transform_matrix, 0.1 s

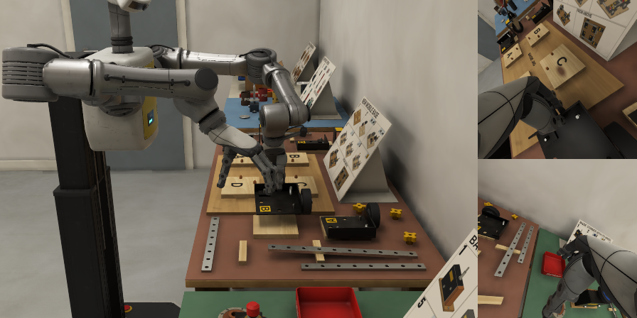R 433 -480 1073, 4 0 -100, 94 -35 4, 104, tips 9 -10 133, 25 112 135, 7 113 135, -11 113 131. L 525 -97 911, 1 -34 -94, -1 -94 34, 2, tips 17 -40 134, 26 -57 135, 6 -58 135, -12 -55 131. Base. Camera 455 -1566 1508, -3 94 -33, 100 3 -2
right matrix: 0.348 0.937 0.043 0.433 0.938 -0.348 0.000 -0.480 0.014 0.040 -0.999 1.073; gripper: 0.104; thumb: 0.009 -0.010 0.133; index: 0.025 0.112 0.135; middle: 0.007 0.113 0.135; ring: -0.011 0.113 0.131
left matrix: 1.000 -0.007 0.007 0.525 -0.004 -0.942 -0.336 -0.097 0.009 0.336 -0.942 0.911; gripper: 0.002; thumb: 0.017 -0.040 0.134; index: 0.026 -0.057 0.135; middle: 0.006 -0.058 0.135; ring: -0.012 -0.055 0.131
base: 0.000 0.000 0.000

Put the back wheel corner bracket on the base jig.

right matrix: 0.348 0.937 0.043 0.433 0.938 -0.348 -0.001 -0.480 0.014 0.041 -0.999 1.073
left matrix: 1.000 -0.007 0.007 0.529 -0.005 -0.935 -0.354 -0.069 0.009 0.354 -0.935 0.915; gripper: 0.000; thumb: 0.019 -0.066 0.123; index: 0.022 -0.045 0.129; middle: 0.006 -0.052 0.132; ring: -0.011 -0.052 0.130
